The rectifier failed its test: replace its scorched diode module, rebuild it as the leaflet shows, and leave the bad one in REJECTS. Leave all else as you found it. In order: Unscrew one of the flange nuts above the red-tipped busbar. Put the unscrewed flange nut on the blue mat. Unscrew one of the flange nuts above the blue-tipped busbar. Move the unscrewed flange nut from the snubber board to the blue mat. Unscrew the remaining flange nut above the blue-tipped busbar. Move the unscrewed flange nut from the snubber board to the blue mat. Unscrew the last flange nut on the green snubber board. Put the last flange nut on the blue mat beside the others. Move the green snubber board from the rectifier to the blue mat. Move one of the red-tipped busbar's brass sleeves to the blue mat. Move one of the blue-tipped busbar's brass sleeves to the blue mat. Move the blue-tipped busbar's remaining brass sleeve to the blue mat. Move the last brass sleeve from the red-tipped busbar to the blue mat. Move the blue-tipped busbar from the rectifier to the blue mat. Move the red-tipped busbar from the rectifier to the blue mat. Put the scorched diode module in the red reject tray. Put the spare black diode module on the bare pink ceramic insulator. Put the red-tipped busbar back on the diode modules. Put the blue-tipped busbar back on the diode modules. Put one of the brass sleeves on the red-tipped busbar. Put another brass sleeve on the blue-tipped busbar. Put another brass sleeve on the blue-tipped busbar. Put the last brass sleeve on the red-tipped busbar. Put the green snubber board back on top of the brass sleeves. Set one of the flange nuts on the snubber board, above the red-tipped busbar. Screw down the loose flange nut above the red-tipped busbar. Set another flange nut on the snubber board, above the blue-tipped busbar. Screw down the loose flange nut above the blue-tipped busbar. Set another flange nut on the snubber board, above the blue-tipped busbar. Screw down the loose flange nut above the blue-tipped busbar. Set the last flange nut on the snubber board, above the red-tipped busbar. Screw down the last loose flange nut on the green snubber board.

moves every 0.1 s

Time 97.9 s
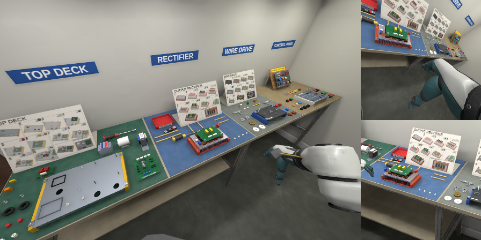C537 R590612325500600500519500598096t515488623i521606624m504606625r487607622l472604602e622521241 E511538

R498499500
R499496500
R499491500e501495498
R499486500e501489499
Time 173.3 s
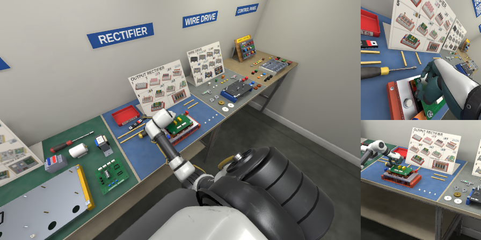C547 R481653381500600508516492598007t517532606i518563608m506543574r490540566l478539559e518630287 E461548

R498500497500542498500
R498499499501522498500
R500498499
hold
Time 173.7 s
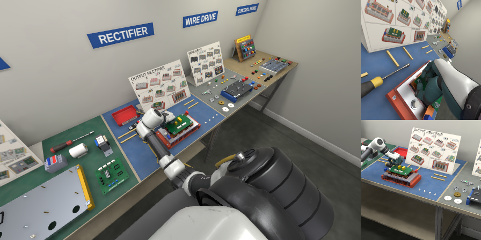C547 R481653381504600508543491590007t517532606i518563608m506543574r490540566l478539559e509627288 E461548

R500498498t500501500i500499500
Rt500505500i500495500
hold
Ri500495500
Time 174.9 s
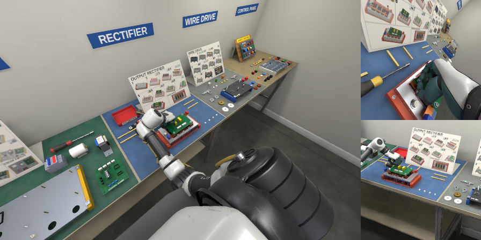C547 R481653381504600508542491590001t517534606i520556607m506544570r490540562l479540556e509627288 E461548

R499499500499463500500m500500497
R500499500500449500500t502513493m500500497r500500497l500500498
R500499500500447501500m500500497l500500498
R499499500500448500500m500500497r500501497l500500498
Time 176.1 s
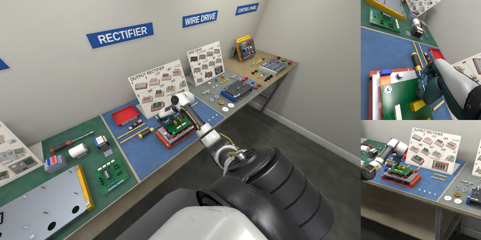C547 R478653381491600499400491497001t517534607i519556608m506545563r490542556l478542551e544617314 E461548

R500499497500494501500
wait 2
R500499497t501507497i501494497
Rt501500500i500499500
Rt500498500i500502500
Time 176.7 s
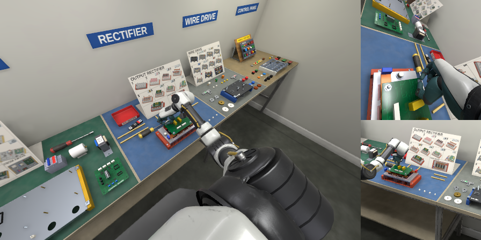C547 R478653381491600500401491495001t517534607i519556608m506545563r490543556l478542551e543616315 E461548

Rt500496500i499505500
Rt500495501
Rt500499500i499504500m500500501r500499501l500500501
Rm500499503r500499502
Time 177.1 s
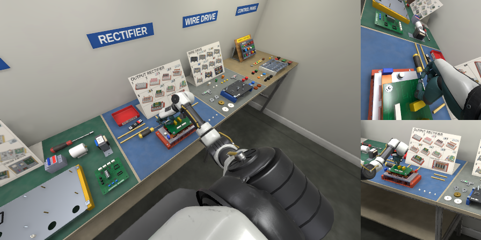C547 R478653381491600500401491496007t518531607i518561608m506545563r490542556l478542551e544617316 E461548

hold
R501498499500512500500l500499501
R501497499500532499500r500500501
R501496498500547499500m500500502r500500502l500500501
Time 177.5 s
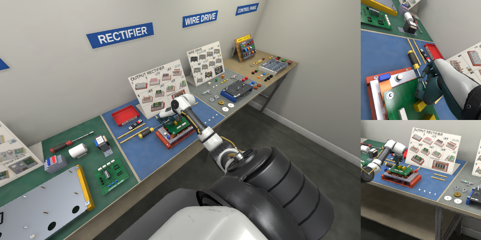C547 R479653381492600501403492525006t518532607i518562608m506544566r490542558l477541552e546619311 E461548

R500496498501550500500m500500505r500498503l501500502
R500497498501549500500m500500506r501498504l502498503
R500498498501548500500m500500505l501498504
R500498499501548500500m500500502r500500502l500499502
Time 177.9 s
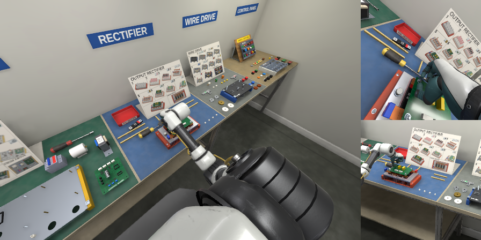C547 R480652381494600507442491581006t517531607i518562608m506543572r491540562l479539556e539628296 E461548

R500499499500549499500m500500502r500500502l500500502
R500500498500551499500m500500502r500500502l500500502
R500500498501553499500r500500502
R499501497500555498500l500500502
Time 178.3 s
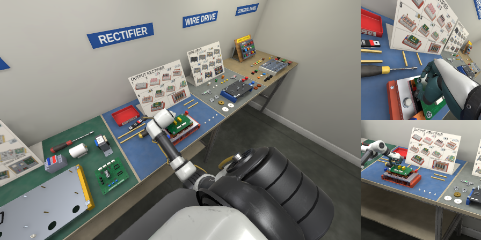C547 R481653381500600508512492599006t517531607i518562608m506543574r490540565l478539558e519630287 E461548

R499500498500546498500r500501502
R498498499501525499500
R500498499501508499500
hold
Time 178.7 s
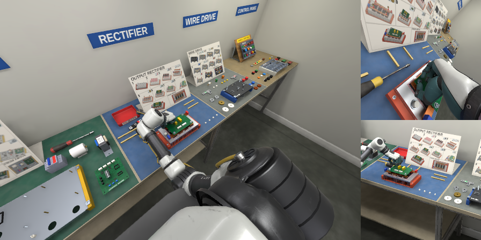C547 R481653381504600508543491590006t517531607i518562608m506543574r490540566l478539559e509627288 E461548

hold
hold
hold
R498499499
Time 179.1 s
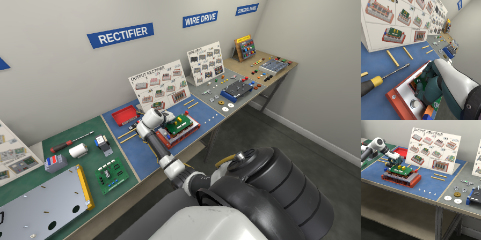C547 R481653381504600508543491590006t517531607i518562608m506543574r490541566l478539559e509627288 E461548

hold
R499499499
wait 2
Rt500505500i501495500
hold
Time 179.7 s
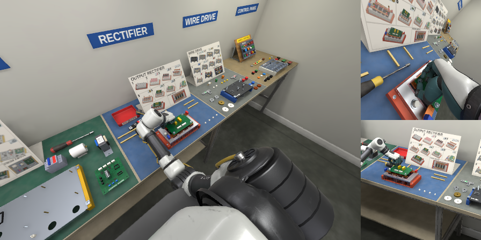C547 R480653381504600508543491590003t517534607i518560608m506543574r490541566l478539559e509627288 E461548

Ri501495500
Rt500498500i500495500
Rt500499499i500498499
Rt501503497i501496497m500500499r500500498l501500499
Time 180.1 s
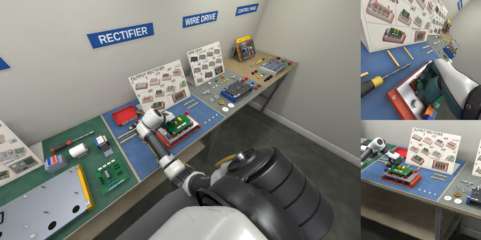C547 R480653381504600508543491590002t517533607i518557608m506543574r490541566l478539559e509627288 E461548

R499499498500498500500i501496497m500500497r500500497l501500497
R499498499500480500500t501506497i501494497
R499498500500458500500i501493497m500500497r499500497l500500497
R500498500500447500500t500506498i501492496m500500497r499500497l500501498
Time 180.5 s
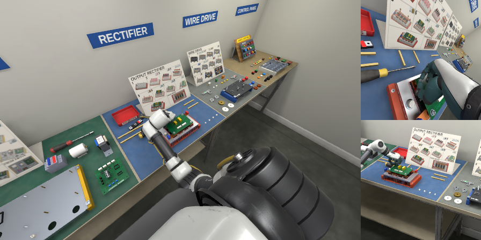C547 R480653381501600508505492600000t518535606i519557608m506543570r490540562l479539556e515629286 E461548

R500498500500448501500m500500497
R499498499500450501500t500507497m500500497r500501498l500501498
R498498499500450500500i502491495m500501498r500501498
R498498499500452500500
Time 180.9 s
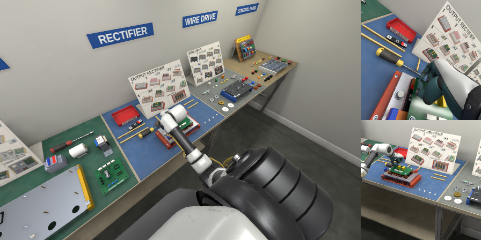C547 R479653381495600507438492578000t518535606i519557608m506544567r490541560l478541554e535629293 E461548

R498498499500453501500t501508496i502490494m500501498r500501498
R498498498499452501500
R499499498499449500500t501510495i502488493r500501498l500501499
R499498498499449500500
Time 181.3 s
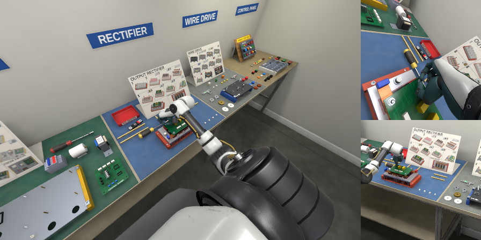C547 R478653381492600502402492519000t517535606i522556608m506545565r490542558l478541553e546621308 E461548

R499498498499464501500
R499498498499484501500t502507497i498492495m500500499l501500499
Rt502504499i496496497m500499500l501500500
Rt503503499i497497497m500499502r500499502l501499502
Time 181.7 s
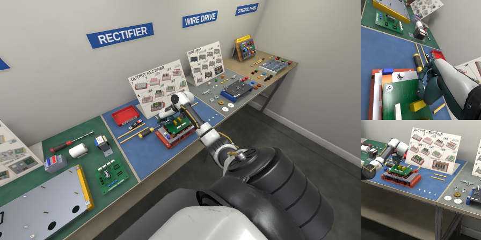C547 R478653381491600499400491495000t517535606i520555608m506544565r490542557l479541552e543617316 E461548

R500498500t502503499i499497497l500500501
Rt500501500i501498499m500501500r500500501
Rt499499500i502500500m500501498r500501498l500501499
Rt498497501i501502500l500500499
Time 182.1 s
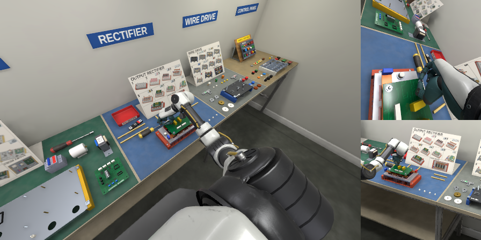C547 R478653381491600499400491496001t517534606i521556609m506545565r490542558l478542553e543617315 E461548

Rt499495501i501505500
Rt499495501
Rt500497500
Rt499498499
R501499499500501500500
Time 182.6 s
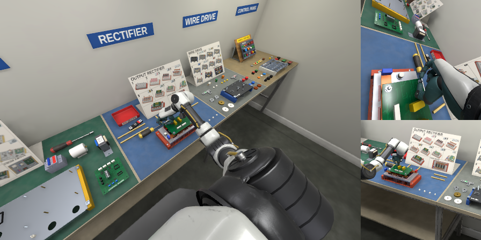C547 R478653381491600499400491496007t516531606i521560608m506545564r490542557l478541552e543617316 E461548

R501498499500517500500
R502497499500538500500t499498500
R502497497500549500500i500501500m500500501r500500501
R501496497501550500500t501501501i499502500m500499505r500499502l501498502
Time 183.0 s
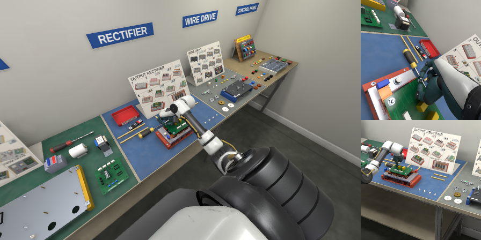C547 R479653381492600502408492538008t516529606i521561608m506545565r490542557l478541552e546622306 E461548

R499497498501549500500i498502500m500500506r500497504l500499503
R499498498501548500500m500500506r500499506
R499499499501548500500t501501500i498500499m500500505l500500502
R500499498501549499500r500501503
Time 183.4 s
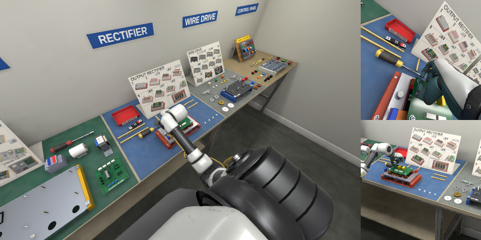C547 R480652381495600507454491588007t517531607i519562608m506544572r490540563l478540555e533630292 E461548

R500499498500551499500r500500502l500500502
R499500497500554499500l500500502
R499501497500556499500r500500502
R498500497501540498500r500500501l501500502
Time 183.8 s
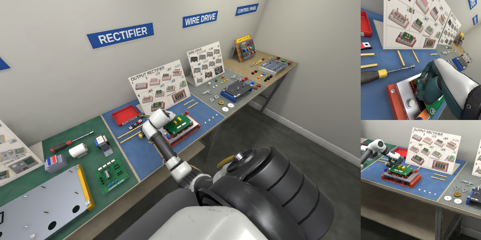C547 R480653381501600508528492596007t517531607i518562608m506544574r490541566l478540558e513628287 E461548

R499499499501519498500
R500499499
Rl500499501
hold
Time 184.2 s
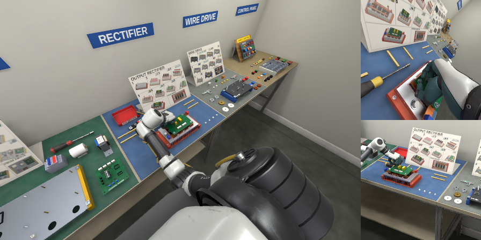C547 R481653381504600508543491590007t517531607i518562608m506544574r490541566l479540559e509627288 E461548

hold
Rt500505500i500495500
hold
Ri500495500
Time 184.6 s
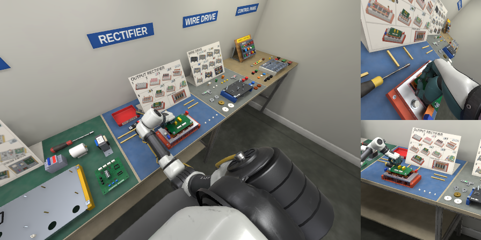C547 R480653381504600508543491590002t517534607i518559608m506544574r490541566l479539560e509627288 E461548

Rt500498500i500495500
Rt501501498i501497498
Rt501503497i501497497m500500498r500500498l500500498
R500499499500493500500t501506497i501495497m500500497r500500497l501500497
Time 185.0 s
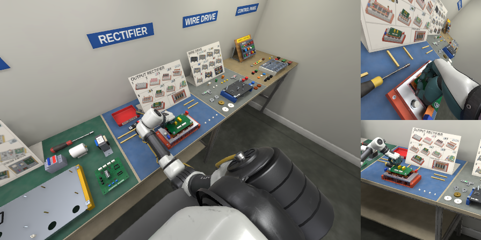C547 R480653381504600508543491590002t518534606i519557607m506544573r490541566l478539559e509627288 E461548

R499499499500473501500m500500497
R499498500500454501500t501506498i501494498m500500497r500500497l501501498
R500498500500447500500m500500497r500500497l500501498
R499498500500448500500t500504499i501495498
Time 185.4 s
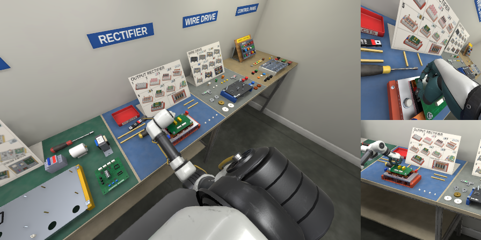C547 R480653382499600508491492599001t518535606i519557608m507544569r490540562l479540556e522630287 E461548

R499499500500449500500t500503499r500501499
R498499499500451501500
R498499499500452501500
R498499499500452501500m500500501r499500501l500500501
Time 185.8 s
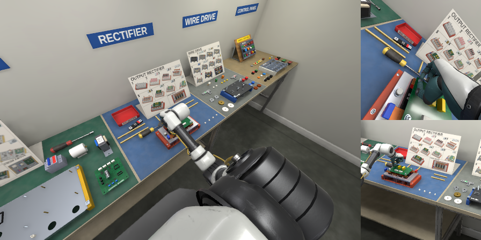C547 R479653381494600506428491569001t518535606i519557608m507544568r490541561l479540555e541627298 E461548

R499499499499452500500
R499499499499449500500
R499498499499451501500
R499498499499469501500
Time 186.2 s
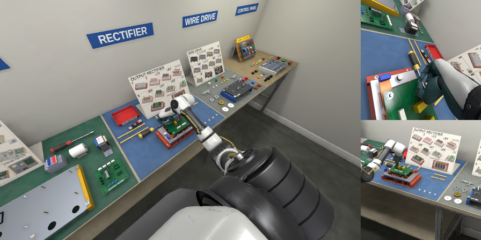C547 R478653381491600501401491506001t518535606i519557608m507544569r490541562l478540556e544618313 E461548

hold
hold
hold
Rt499503498
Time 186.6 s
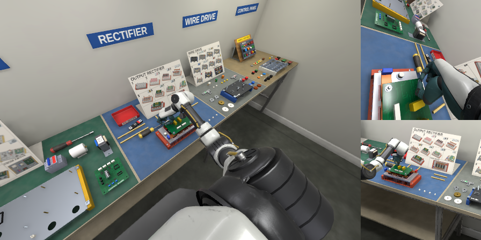C547 R478653381491600499400491496001t518534607i519556608m507544569r490541562l478540556e543617316 E461548

Rm500500499r500500499l501500499
R501499499i501496497r500500498
Rm500500498l500500498
hold
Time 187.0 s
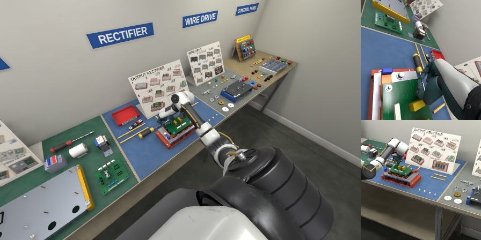C547 R478653381491600499400491496001t518534606i519557608m507544568r490541560l479540555e543617316 E461548

Rr500501499
hold
Rt499502499i500497498
Rt500501500i500499500r500499500
Rt500499500i500501500
Rt500496501i500503500
Rt500495501i500504499
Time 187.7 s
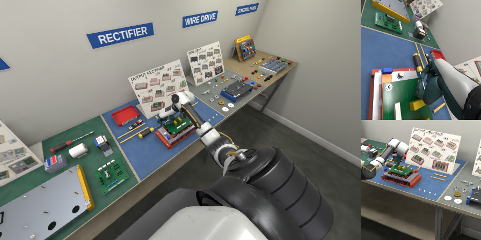C547 R479653381491600499400491496004t518533606i519559608m507544567r490541560l478540554e543616316 E461548

R500498499t500497500i500503500
hold
hold
R501498499500505500500
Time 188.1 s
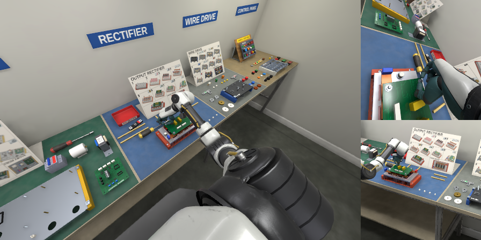C547 R479653381491600499400491496006t518532606i519561608m507544567r490541560l478540554e543616316 E461548

R501497499500524500500t500498500
R502496499500543500500
R501496497501549500500t500499500i500501500m500500501r500500501l500500501
R500496497501549500500t500501501m500500504r500500503l500500502
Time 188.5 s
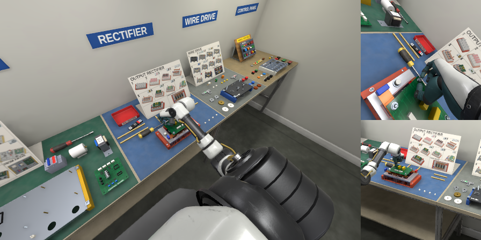C547 R479652381493600504414492551008t518530606i519562608m507544567r490541560l478540555e546623305 E461548

R499498498501548500500i499501500m500500505r500500504
R499499498501548500500m500500505r500501503l501500502
R499499499501548499500r500500502
R500499498500551499500m500500502r500500502l500500502
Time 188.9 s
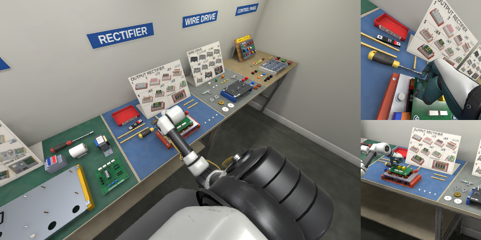C547 R480652382497600507467492594007t518531607i518563608m507544573r490541564l479540557e532630291 E461548

R500499498500552499500l500500502
R499500497500555499500r500500502
R498501497501552499500
R498499498501534499500
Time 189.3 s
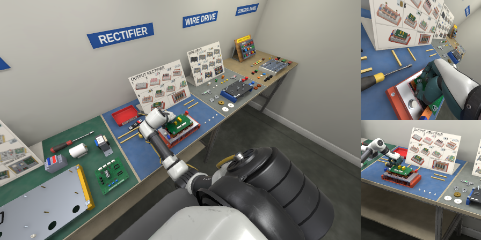C547 R481653381502600508538492592007t518531607i518563608m507543574r490541566l478540559e512628287 E461548

R499498499501514499500l501499501
hold
hold
hold
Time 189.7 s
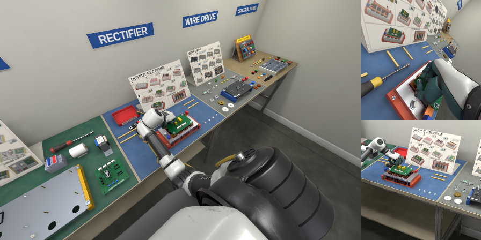C547 R481653381503600508543491590007t518531607i518563608m507543574r490541566l479539560e509627288 E461548

hold
R498499498
hold
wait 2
Rt500505500i501495500
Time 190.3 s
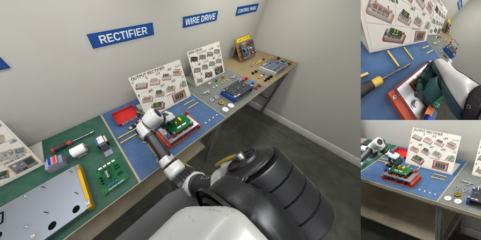C547 R480653381503600508543491590007t518531607i518563608m507543574r490541566l479539560e509627288 E461548

hold
Ri501495500
Rt499498499i500495499
Rt500498499i500499499
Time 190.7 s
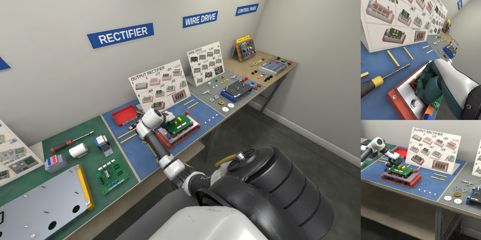C547 R480653381503600508543491590001t518534607i519557608m507544574r490541566l479539560e509627288 E461548

Rt500502497i500496497m500500499r500500499l500500499
R499498499500488500500t501504498m500500498r500500497l500500498
R499498499499466500500t501505498i501495498m500500497l500500497
R500498500500450500500m500500497r500500497
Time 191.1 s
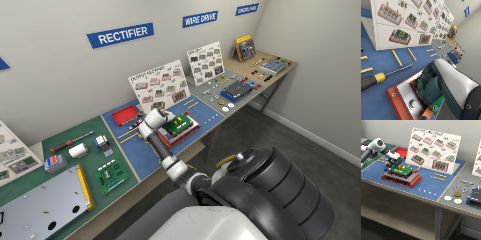C547 R480653381502600508523492597001t518534606i518557608m507544572r490541564l479539558e514629287 E461548

R500498500501447500500t500504498i501494497m500500497r500500497l500501498
R499498500501448500500t499503499i501495498
R499498499500450500500
R499498499500451501500
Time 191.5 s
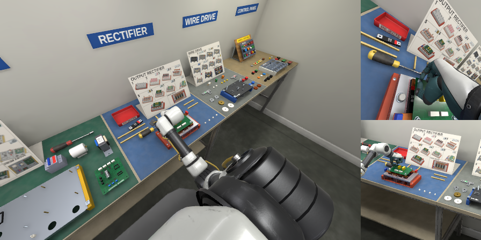C547 R480653382496600508451492587001t518534606i519557608m507544569r490541561l478540556e533630292 E461548

R499498499499452501500
R499498499499453501500
R499499498499451500500
R499499498500448500500t501504498i501494497r500501499
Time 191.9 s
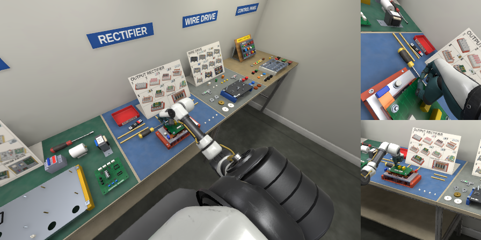C547 R479653381493600503407492536001t517534606i519557608m507544569r490541561l478540556e546622307 E461548

R499498498500456501500
R499498498499475501500
R500498498
Rt500503499i501495497
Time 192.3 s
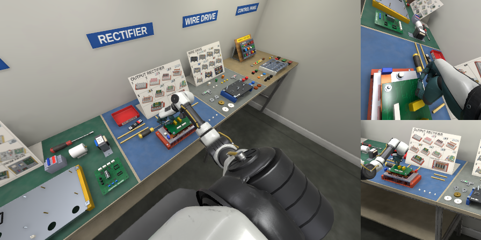C547 R478653381491600500400491495001t518534606i519556608m507544569r490541561l478540556e543617315 E461548

hold
Rt500501499i500497498
Rt501500500i500499500
Rt501498500i500502500
Rt501496500i500504500
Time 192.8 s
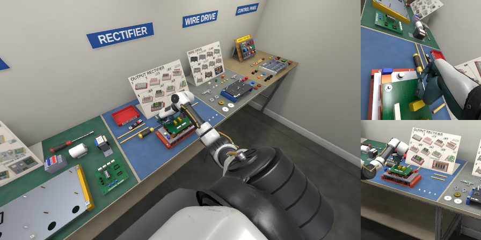C547 R478653381491600499400491495003t518533606i518558609m507544569r490541561l478540556e543617315 E461548

Rt500495501i500504500
Rt499499500i499505500m500500501r500500501l500500501
Ri499503500m500500502r500500502l500500502
Rm500500502
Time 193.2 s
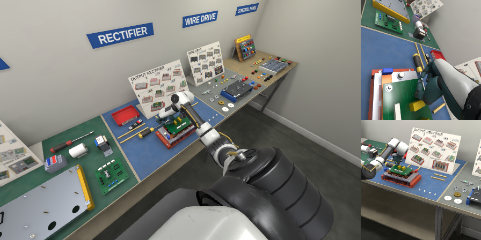C547 R478653381491600499400491496007t518531606i518563609m507544570r490541562l478540557e543617316 E461548

R500498499500510500500t500501500r500499501
R501497499500529500500
R501496498500544500500i500500499m500500501r500499501
R501496498501549500500m500500502r500500502l500500501
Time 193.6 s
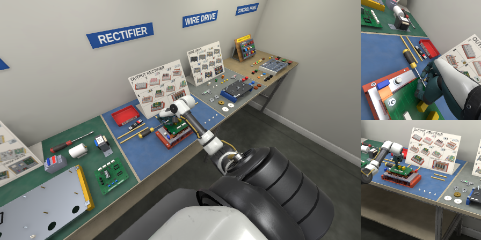C547 R479652381492600502408492539007t518532606i518563608m507543571r490540563l478540558e547621308 E461548

R500498498501549500500m500500503r500500502
R500500498501548500500i500499500r500500502
R500502498501547499500l501500501
R500501499501534499500
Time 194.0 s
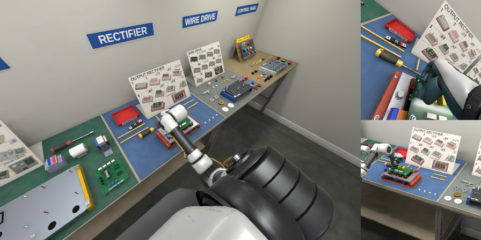C547 R480653381495600507452491587006t518532606i518562608m507543574r490540565l479540559e536629293 E461548

R499500499501516499500r500500501l501499501
hold
R500499499
hold
